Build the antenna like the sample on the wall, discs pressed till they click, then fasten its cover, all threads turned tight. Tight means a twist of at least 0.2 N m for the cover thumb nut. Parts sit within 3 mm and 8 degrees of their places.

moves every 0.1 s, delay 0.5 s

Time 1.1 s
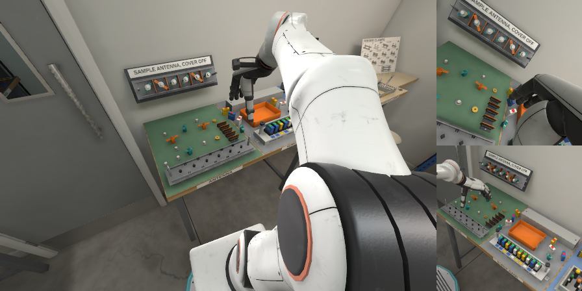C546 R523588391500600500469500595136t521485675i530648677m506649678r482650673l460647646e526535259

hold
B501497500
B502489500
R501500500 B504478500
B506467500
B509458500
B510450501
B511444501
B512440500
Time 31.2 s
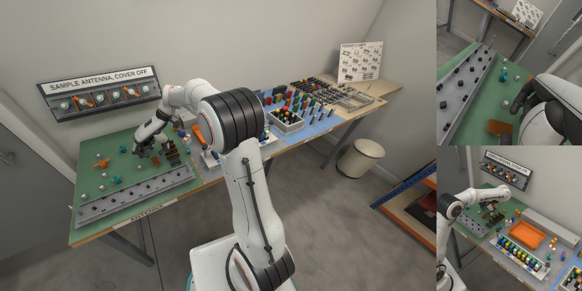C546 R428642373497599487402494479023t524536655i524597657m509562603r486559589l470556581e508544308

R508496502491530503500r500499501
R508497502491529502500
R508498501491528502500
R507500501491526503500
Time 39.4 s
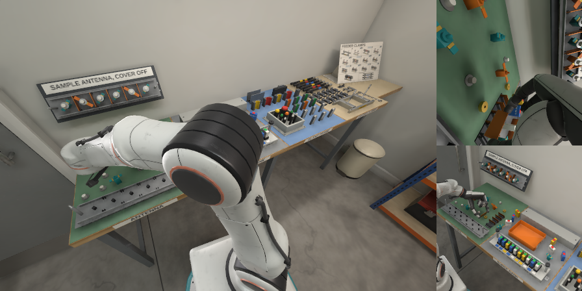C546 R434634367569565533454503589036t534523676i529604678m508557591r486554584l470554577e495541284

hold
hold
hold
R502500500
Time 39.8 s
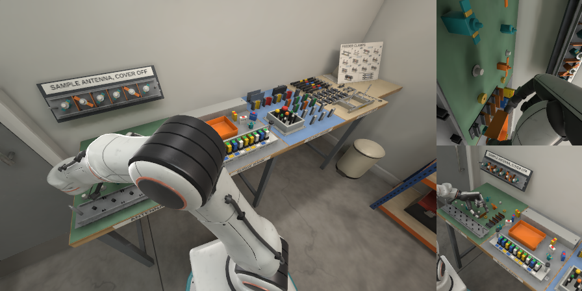C546 R435633366578550537456503590036t534523676i529604678m508557591r486554584l470554577e488544284

hold
R502500500
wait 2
R506499494499500500500
R511499487498499499500
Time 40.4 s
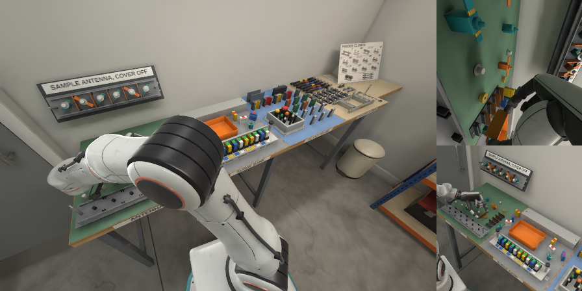C546 R435633366578550537456503590036t534523676i529604678m508557591r486554584l470554577e488544284

R517498479497498498500
R521499474496498497500
R522500473496498497500
R520502476496499497500
R516503480497499497500
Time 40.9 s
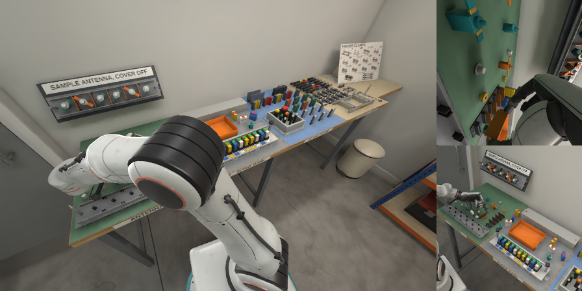C546 R437633364579550536456505590036t534523676i529604678m508557591r486554584l470554577e490543283

R512503486497500498500
R507502492
hold
hold
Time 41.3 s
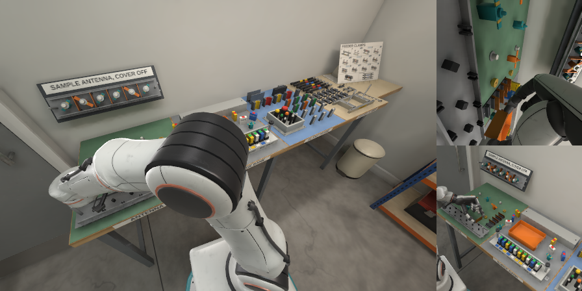C546 R445634354579549537453511587036t534523676i529604678m508557591r486554584l470554577e498539279

hold
hold
hold
hold
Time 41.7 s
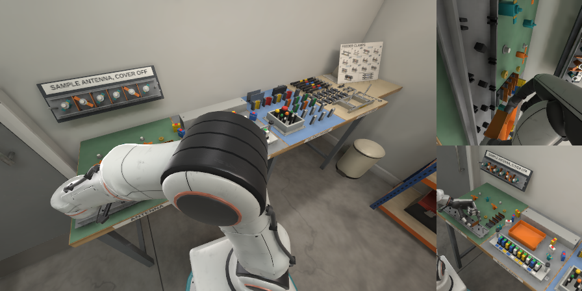C546 R449635349580548536452514587036t534523676i529604678m508557591r486554584l470554577e500538277

R500499500
hold
hold
hold
R502501500500499501500
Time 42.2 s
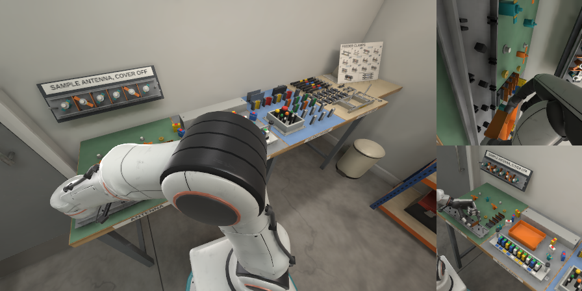C546 R449635348580548536453515587036t534523676i529604678m508557591r486554584l470554577e500538277

R502503499499499502500
R502503499
R501503500
R501504500
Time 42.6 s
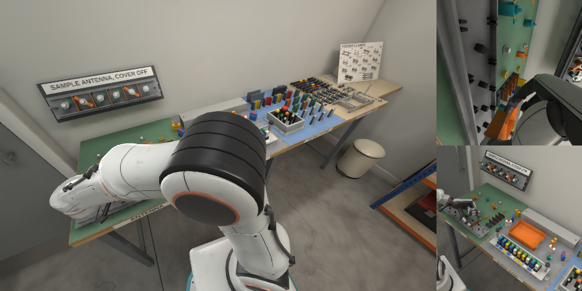C546 R449635349580548535453515587036t534523676i529604678m508557591r486554584l470554577e500538277

R501504500
R501503501
R500501502
R500501501501500501500
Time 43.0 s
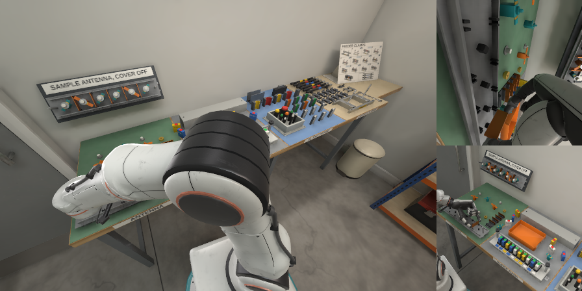C546 R449636348579550536452515586036t534523676i529604678m508557591r486554584l470554577e501538277

R501502499503500502500
R502503498504499502500t496502501i501498500
R502504498504499502500i501497500
R502504498504500502500t497503501i501496499
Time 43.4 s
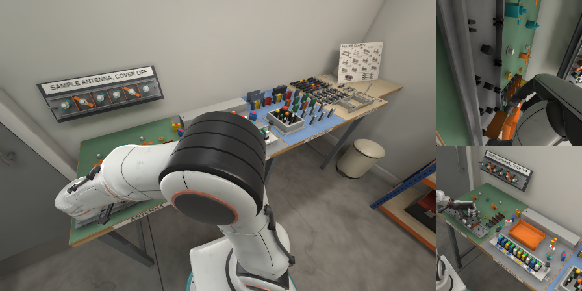C546 R449638349579550536452515586036t534523676i529604678m508557591r486554584l470554577e500538278

R502503498503500502500t499505500
R502502498t501506499i499495499
Rt502506499i499494499
hold
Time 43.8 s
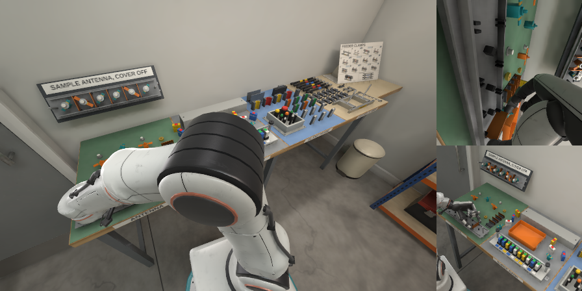C546 R449640348577550539451509587038t531522677i530604679m508557591r486554584l470554577e499539277

hold
Rt497500500i500500501m500500501
Rt496491501i501510502m500498517r500500501
Rt494478501i502528502m499513556r500500502l501500502
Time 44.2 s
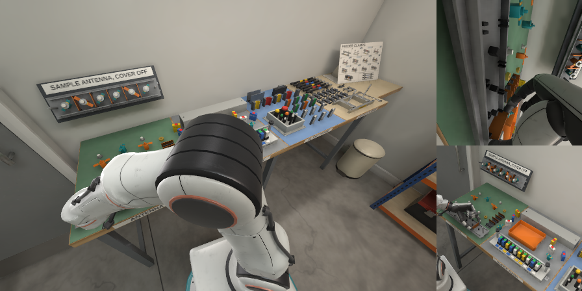C546 R450641348577550540451506587036t531523677i530605678m508557591r486554584l470554577e499539277

Rt492468499i503534500m500559579r500502507l500501504
Rt493471497i503530497m501589563r500501506l501500504
Ri502516496m502575527l500502506
Rm502537503r500501502l500501504
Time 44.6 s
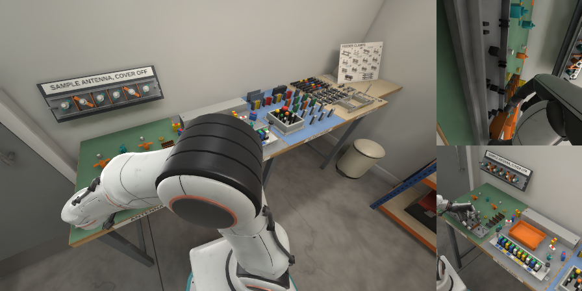C546 R450641348577550540451506587038t531522677i530606679m508557592r486554584l470554577e499539277

Rm500512499r500501502l500501502
Rl500500501
Rm500502500r500501502
R501498500t500509502i500499500m500495500
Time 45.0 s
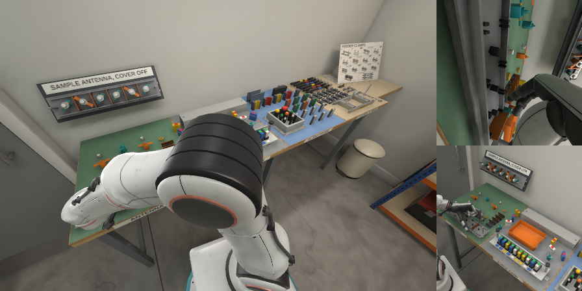C546 R450641348577550540451506587127t522488676i533644679m508627678r486555590l470554581e499539277

R501495500t500515502i500493500m500489500
R501493500t500515501i501493499m500489500
R501493500t499510499m500488500
R501493500t499509499i500494499m500488500
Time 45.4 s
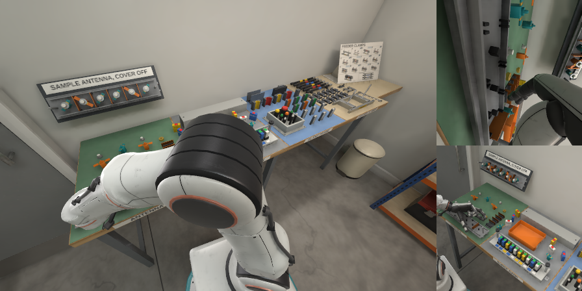C546 R450641348577550540451506587136t522484675i533644679m509649678r486556592l469555584e499539277

R501492500t500511500i500490500m500488500
R501492501t500513500i500489500m500488500
R501493501t500512500i500489500m500488500
R501493502499501502500t500510500i500489500m500488500
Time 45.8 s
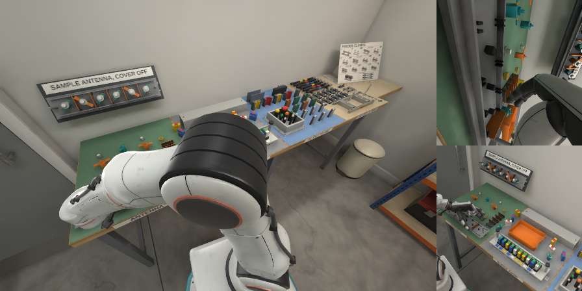C546 R450638348577550540451506587113t522502677i534635678m509636678r486557594l469555585e501538277

R501492505498501505500t500509500i500489500m500488500
R501492508497500507500t500509500i500489500m500488500
R501492509497500508500t500509500i500488500m501488500
R501493509498500508500t500509500i500487500m501488500
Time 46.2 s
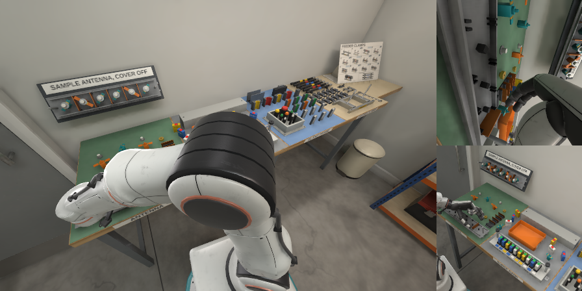C546 R450636348577550540451506587087t521514677i534624678m508622678r486557594l469555585e502538276

R501493509498500508500t500509500i500487500m500487500
R501493508497500507500t500509500i500487500m500487500
R501493508497500507500t500510500i500486500m500487500
R501495509497499508500t500510500i500486500m500493500
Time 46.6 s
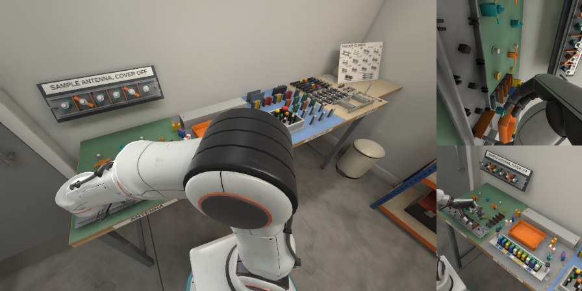C546 R449633351572559537451505587057t521527677i534607678m509604678r486557594l469555585e508536276

R501497510497500509500t500511500i500493500m500494500
R501498510497500509500t500507500i500498499m500499499
R501498510497500509500t501508498i499494498m500493498r500501499l501500499
R501498509497500509500t500501500i500498500m500498500r500501500l501500500
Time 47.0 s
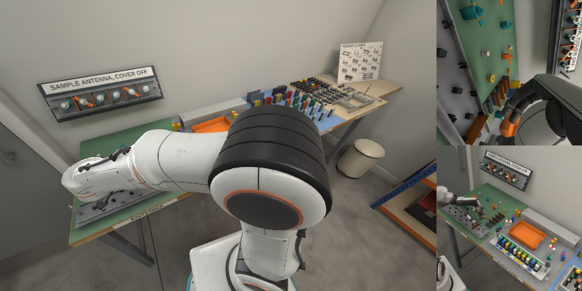C546 R449631355565568534451503587029t521539677i534590679m509587678r486557594l469555585e514535275

R501498509497500509500t500502499i500499500m500499500
R502498510498500509500t501513496i499496498m499496498r499500498l500500498
R502498510498500509500t500502500i500501500m500501500r499500500l499500500
R502499509497500509500t500504499i500497499m500497499r500500499l500500499
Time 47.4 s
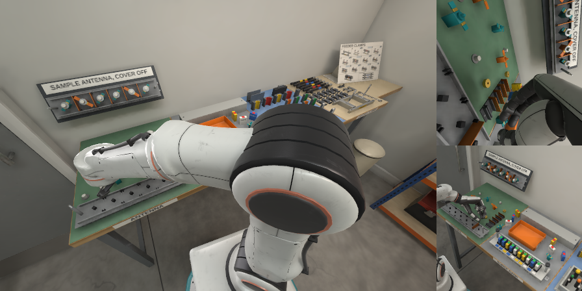C546 R448630359556577531451501587010t522550676i534581678m509582677r486557593l470555585e519534274

R502500510497500509500t501509497i499495498m500495498r500501496l501501497
R502500510497500509500t499496502i500502501m500502501r500500501l501500501
R501501509497500508500t499493503
R501500509497500509500
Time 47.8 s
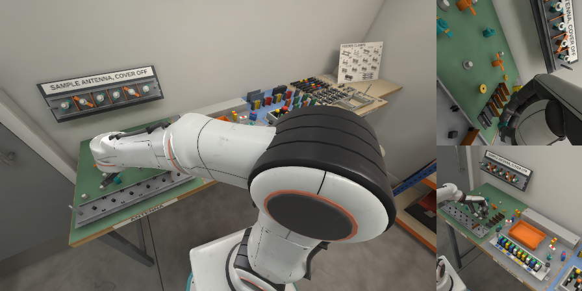C546 R448630363545585527451498587000t522558674i533577677m509578676r486557592l470555584e523534273

R502500510497500509500
R502501510497500509500
R502502509497500508500
R502502509497500508500
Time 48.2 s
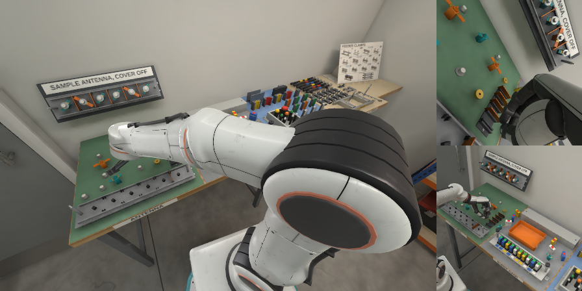C546 R447631366535591523451497587000t522557675i533578677m509578677r486557592l470556583e526534272

R501503509497500509500
R502503509497500509500
R502503509498500508500
R502502509498500508500
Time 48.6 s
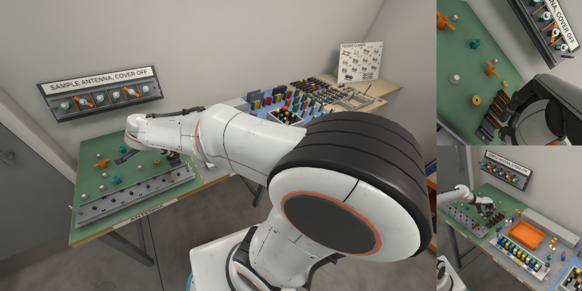C546 R447632371521596517452495588007t521553677i533580678m509580678r486557594l470555585e527534271

R502503509497500508500
R501503508498500507500
R501504505499500505500
R501505502499501503500
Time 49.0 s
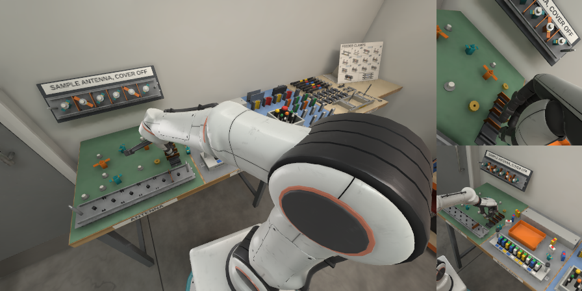C546 R447634374511599513452494588007t521553677i533580678m509581678r486557594l470555585e528534270

R501506501
R502506501500500501500
R502505501500500502500
R501505501
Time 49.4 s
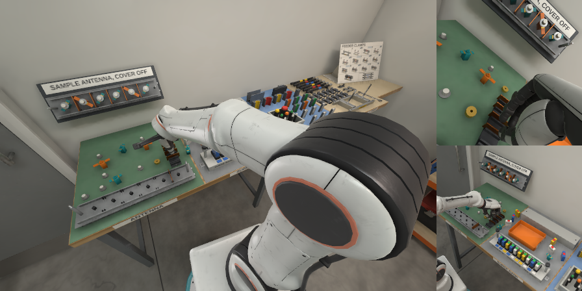C546 R446636378500600509453492588007t521553677i533580678m509581678r486557594l470555585e527534271

R500506501500500501500
R501505501
hold
hold
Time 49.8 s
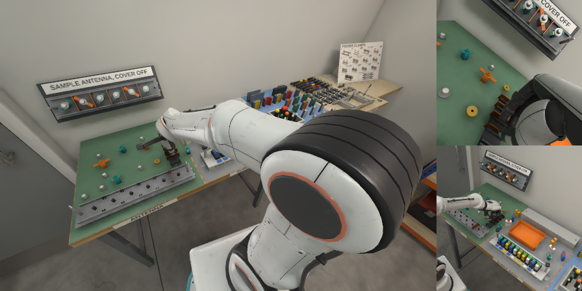C546 R446639378497600508454491588007t521553677i533580678m509581678r486557594l470555585e526534272

hold
R500505499
R500510499
R501512499499500500500
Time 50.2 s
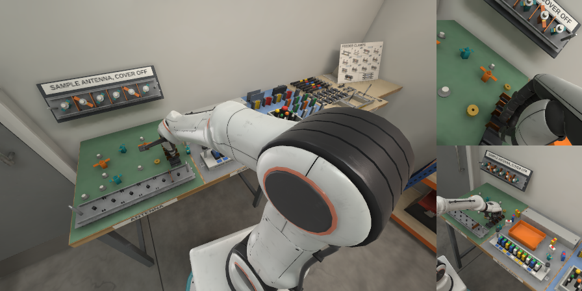C546 R446641379496600508454491588007t521553677i533580678m509581678r486557594l470555585e525534273

R501510500
R501506500
hold
hold
hold
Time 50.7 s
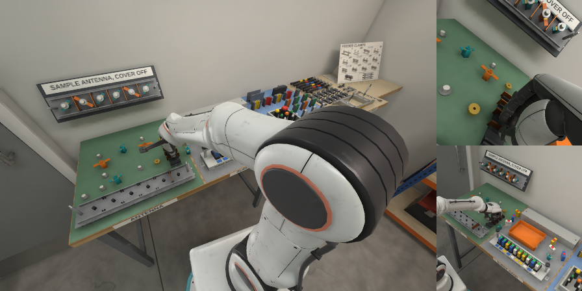C546 R446644379496600508454491588007t521553677i533580678m509581678r486557594l470555585e524534275

Rt500504500i500497500m500498500
Rt500506500i500495500m500495500
Rt500506500i500495500
Rt500501500i500499500m500495500
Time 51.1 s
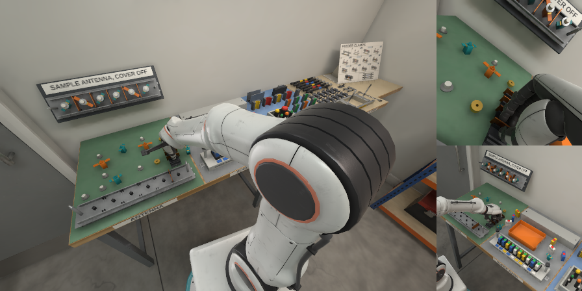C546 R446646379496600507454492588007t521553677i533580678m509581678r486557594l470555585e524534276

Rt500504498i500498499m500499499l500500499
Rt501508497i499496498m500498498r500500497l500501497
Rt501512496i499494498m499497497r500500496l501500496
R501494500t501510497r500500496l501501496
